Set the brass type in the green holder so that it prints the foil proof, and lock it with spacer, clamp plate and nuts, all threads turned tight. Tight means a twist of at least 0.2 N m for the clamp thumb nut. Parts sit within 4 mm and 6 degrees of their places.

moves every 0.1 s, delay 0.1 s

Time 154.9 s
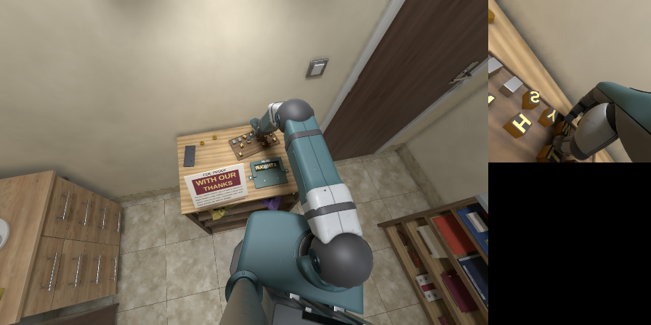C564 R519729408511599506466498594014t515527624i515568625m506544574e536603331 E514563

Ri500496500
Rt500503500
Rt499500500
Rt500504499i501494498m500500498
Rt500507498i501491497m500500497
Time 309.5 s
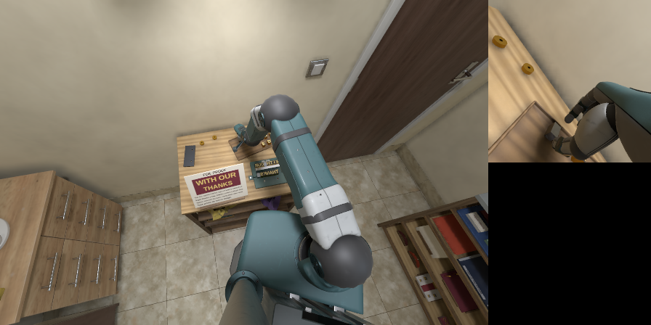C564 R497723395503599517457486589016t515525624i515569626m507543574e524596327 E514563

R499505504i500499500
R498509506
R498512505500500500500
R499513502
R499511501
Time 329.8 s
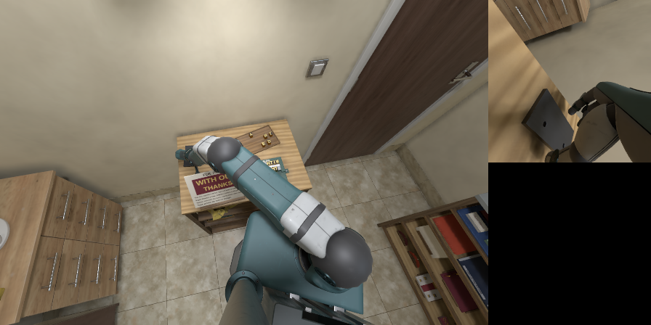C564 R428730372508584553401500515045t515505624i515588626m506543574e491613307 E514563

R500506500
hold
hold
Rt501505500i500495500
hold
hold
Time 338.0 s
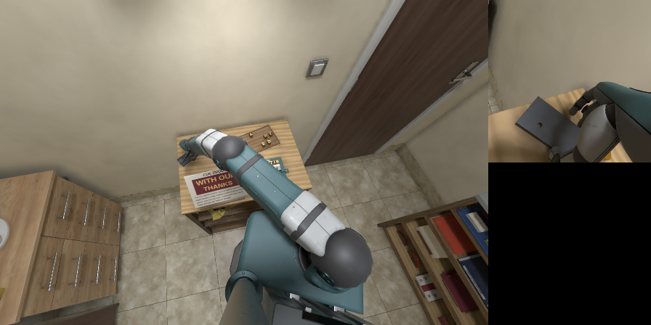C564 R428730373498600496436501577039t515510619i515584621m506544573e493615310 E514563

R500504500501497498500t498499499i500501498
R500505499501497498500t500498499
R500506499
R500507500
R500506500
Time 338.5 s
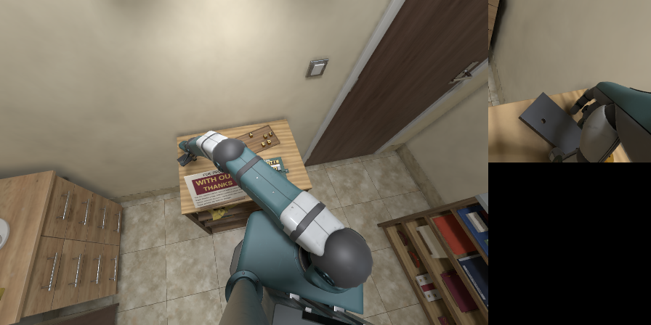C564 R428733373502600499431502572041t515508617i515585618m506544574e493618309 E514563

R500504500
R500503500
hold
Ri500501501
hold
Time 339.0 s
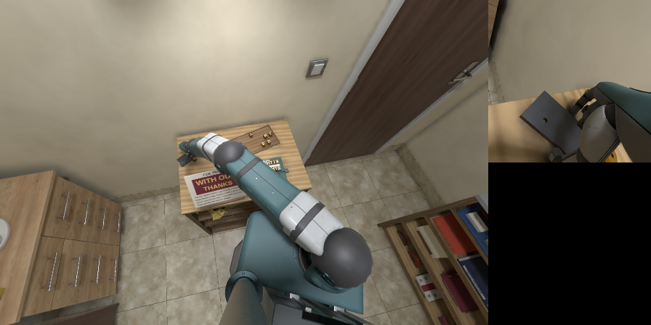C564 R427734373501600499431501572041t515508617i515585618m506544574e493620309 E514563

Rt500503497i500496494
R501504499t500505492i500496492
R501506499
R500505500t501505493i500501501
R500505500t500502501i500498500
R501505500t500506502i501492499m500500498
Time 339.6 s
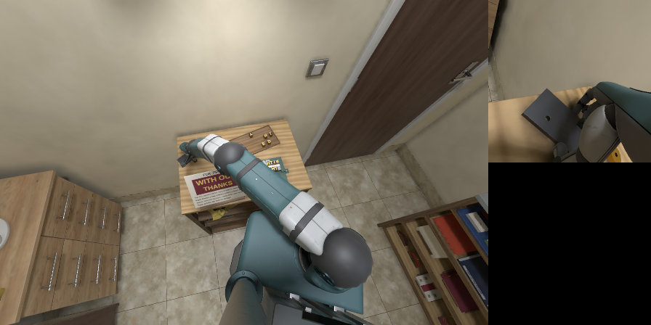C564 R428736373501600499431502572034t516513609i515581610m506544574e494622309 E514563

R501507500t500511502i502488497m500500497
Rt501514500i502486497m500500497
R501506499t501514498i502487496m500500497
R501503499m500500497
R501498499m500500497
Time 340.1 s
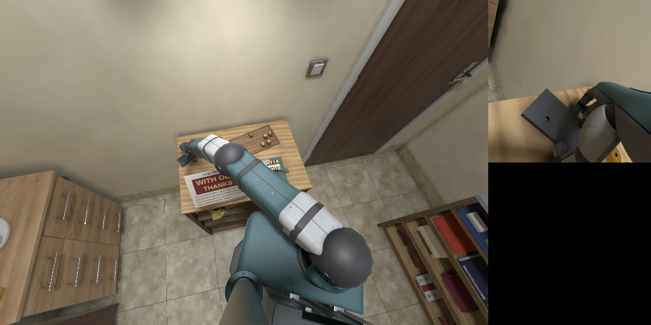C564 R427736373501600499431502573033t516513611i516578610m506544571e493623309 E514563

R500490499m500500497
R500481500
R502473500t500514498i501489497m500500497
R507468501
R522472501501502500500m500500497
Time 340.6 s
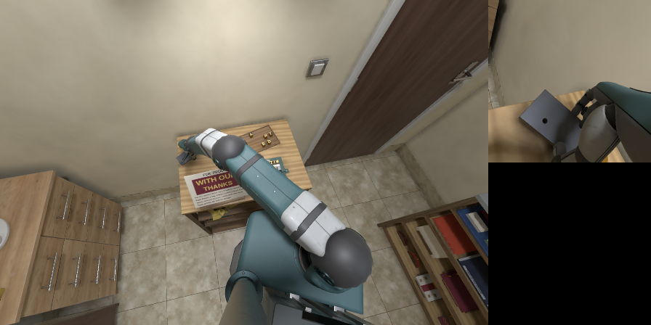C564 R429728373501600499431502573031t516514611i516577609m506544566e493614309 E514563

R537479502501504501500
R546486502501506501500
R548490502501506500500m500501498
R549492502501506500500
R549493502502506500500
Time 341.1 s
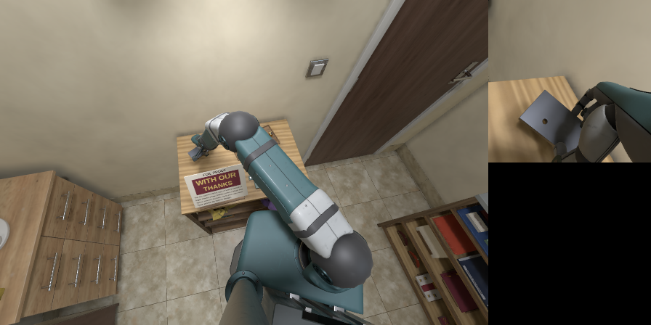C564 R449719374500600501438499578032t515514611i516577609m506544563e500595313 E514563

R549493500502506500500
R550494497502506500500
R549495494501506500500
R548497491501506500500
R548498487501506500500
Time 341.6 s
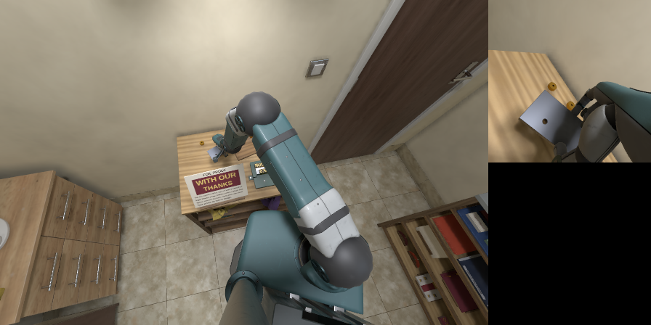C564 R475716372500600505447496585032t515514611i516577609m506545562e510584317 E514563

R547499483501506500500
R546500480501505500500
R544501478501505499500
R543502476501506499500
R543503475501506500500
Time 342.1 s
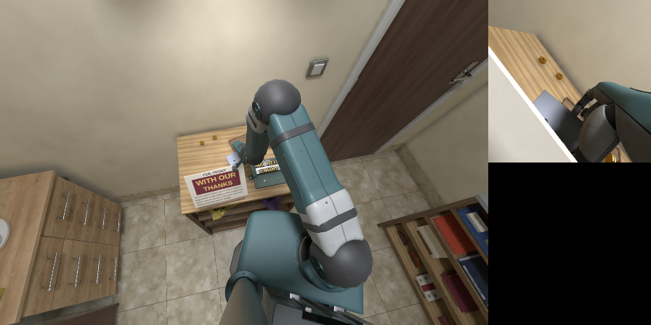C564 R498716362500600507456493590032t515514612i516577609m506545562e519578319 E514563

R543503475501507500500
R542503475501507500500
R541502476501507499500
R539502478501507499500
R535502480501507499500t502514497i501490498
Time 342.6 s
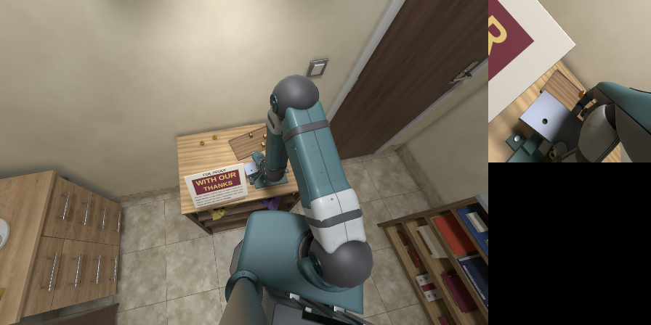C564 R518717350501600510467491594032t515514612i516577609m506545562e529579323 E514563

R530502482501506500500
R525502485501506500500
R521501488500505500500
R516501491500503499500
R512500493500502499500
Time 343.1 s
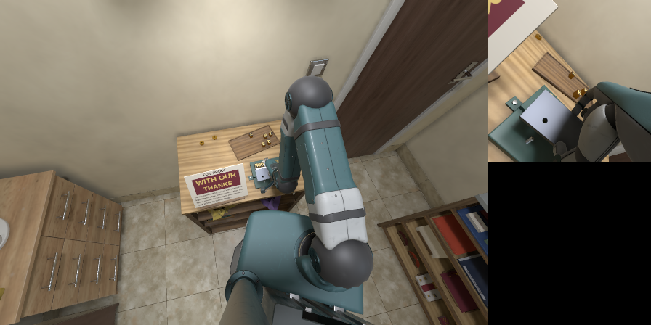C564 R534718341503599511478490597032t516514612i516577610m506545562e538582327 E514563

hold
R502500500500501500500
R501500500
hold
R500500500
R500505500
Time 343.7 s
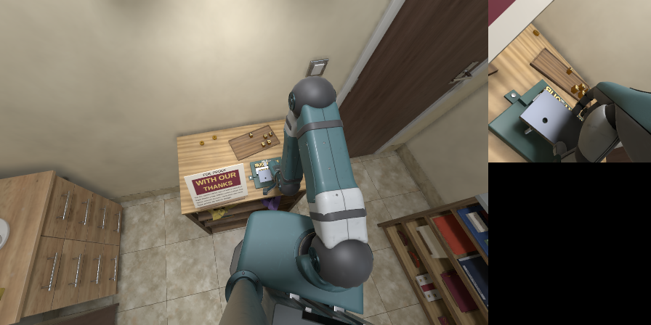C564 R536718339504599511480490597032t516514612i516577610m506545562e541583327 E514563

R500511500
R500513501
R500512500
R500509500
R500507500
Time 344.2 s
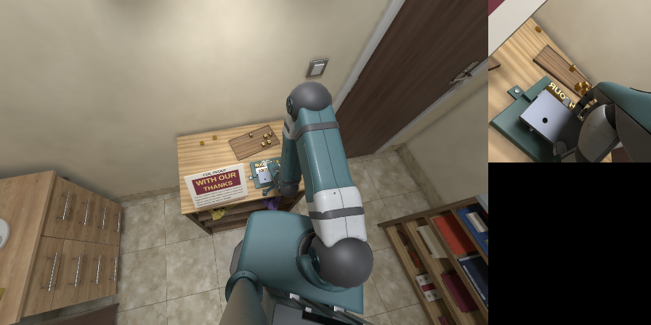C564 R536724339504599511480490597032t516514612i516577610m506545562e540588329 E514563

R500506500
R500505500
R500503500
R500503500
R500503500
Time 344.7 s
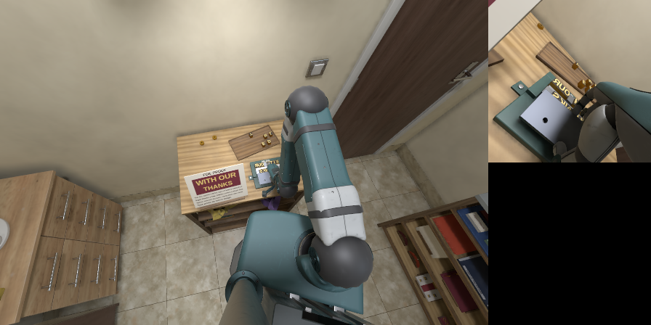C564 R536727340504599511480490597032t516514612i516577610m506545562e540592330 E514563

R500503500
R500502500
R500502500
hold
hold
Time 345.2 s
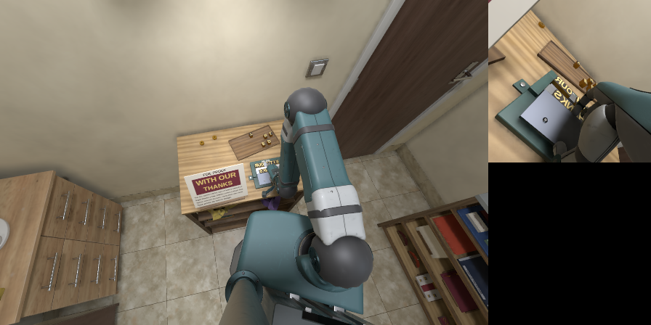C564 R536728340504599511480490597032t516515611i516577610m506545562e540594330 E514563

R500500500
hold
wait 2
Rt500508498i501494499
Rt500501500i500499500
R500501500t500498503i500502503
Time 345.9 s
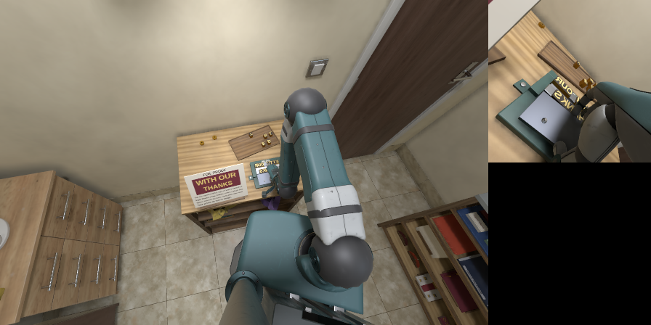C564 R536728340504599511480490597031t516515611i516577610m506545562e540594330 E514563

Rt500497505i500503506
Rt500497506
Rt500497504i500505506
Rt500499502i500506505
Ri499508505
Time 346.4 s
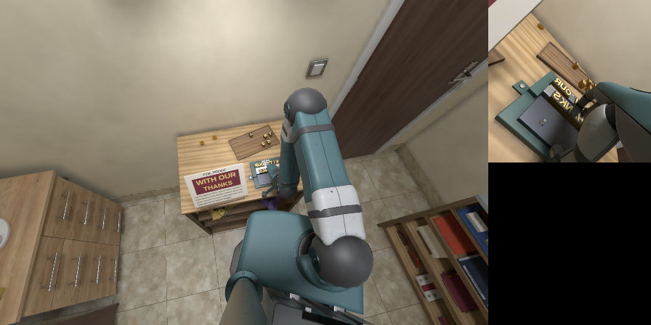C563 R535728340503599512480489597035t516511617i516577614m506545562e540593331 E514563

Ri500509505
R500505501i500510504
R501501501i500511504
R501494502i499513503
R500487503i499513502
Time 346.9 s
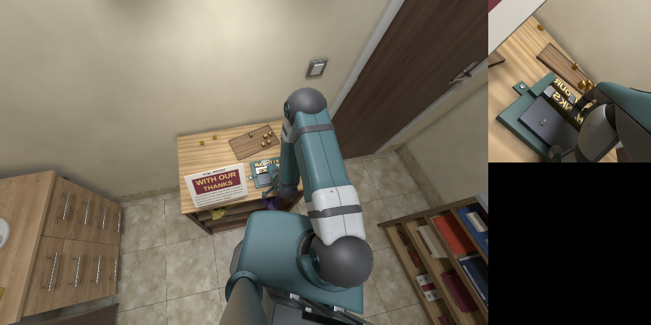C563 R536727339503599512480489597035t516511618i516577618m506545562e540593331 E514563

R500482502t500499500i499508500m500500502
R501482499t500498500i500498499m500499506
R501490499m500499508
Rt499498499i500497499m500499507
Rm500500506
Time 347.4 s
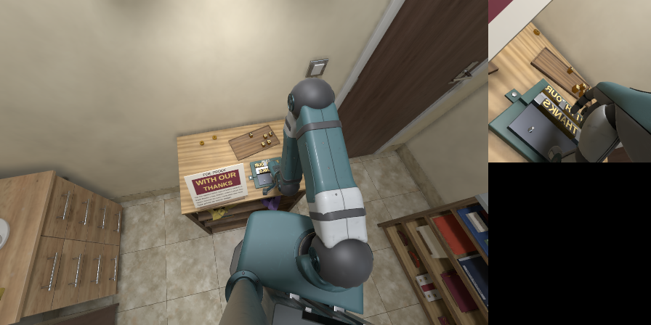C564 R536720340504599511480490597041t516510618i515587619m506544566e541584328 E514563

hold
hold
Rt501496503i500504503m500500501
Rt502490506i500512506
Rt500484506i500515505
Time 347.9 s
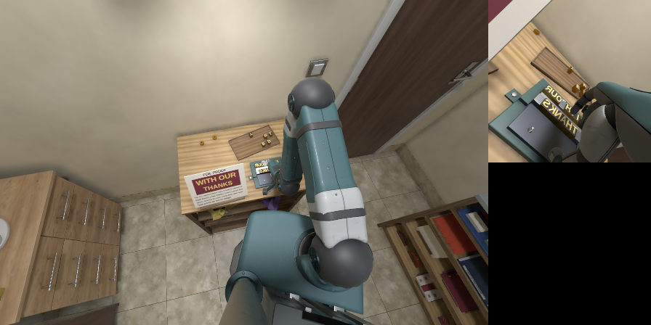C564 R536720340504599511480490597042t515508618i515586619m506544574e541584328 E514563

Rt499485504i500512503
Rt499489501i501508500
hold
Rt500497499
hold
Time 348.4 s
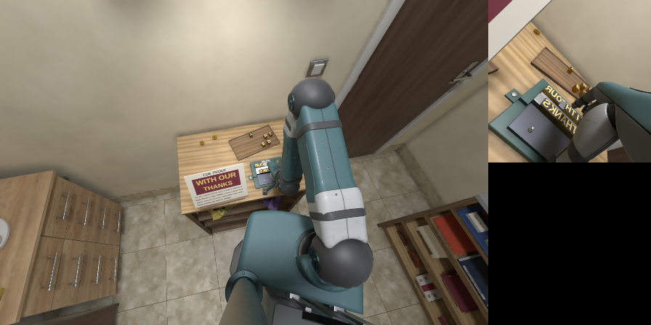C564 R536720340504599511480490597069t516490623i515605624m506543574e541584328 E514563

hold
R495493504500499500500t500517502i500489502
R488487509500497500500
R477489519499495500500t500516501i500487501
R466494528498493500500t499511500i499490500
R456497535497492501500t499511500i499490500
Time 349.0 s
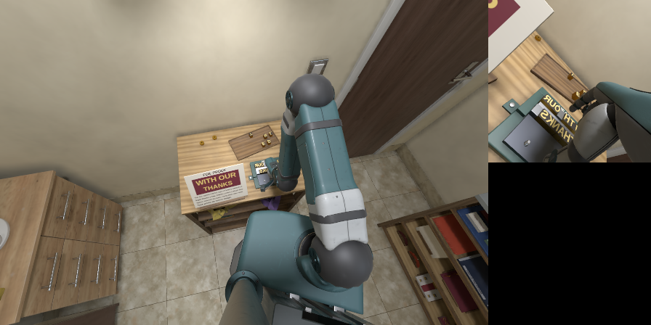C564 R531716344503599511476490596050t516503625i516594626m506543574e537579325 E514563

R450497540497492501500t500514500i500490500
R448498541498492500500t500512500i500490500
R448500541498492500500i500491500
R448503541498494501500t500502500i500495500
R448506540497495501500t500502500i500494500
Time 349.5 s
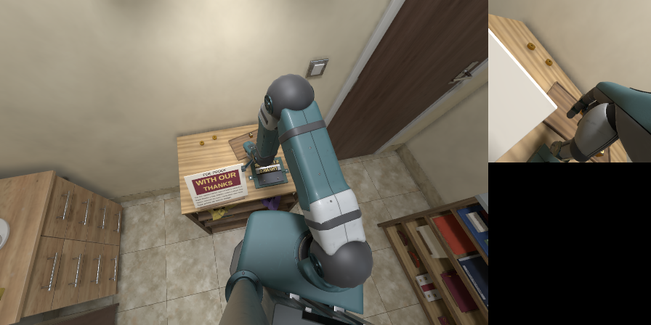C564 R505715365501600506461495592026t515520625i515578626m506543574e525577321 E514563

R448508540498495500500t500501499i500494499
R449511540498495500500t501509498i501488498m500500498
R451513539498496500500t500501500i500499500m500500501
R453513537498497501500m500500501
R460511532499498501500
